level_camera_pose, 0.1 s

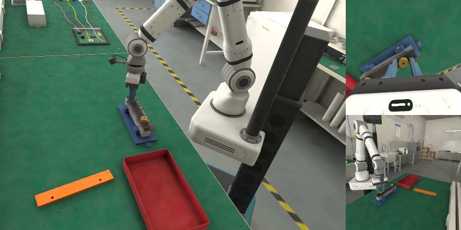R -72 607 924, -1 100 0, 4 0 100, 34. Base. Camera 689, 9 59 81, 99 -15 0
R482652481499600500504500600034 B500500500

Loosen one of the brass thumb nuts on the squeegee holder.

R482652481499600500504500600030
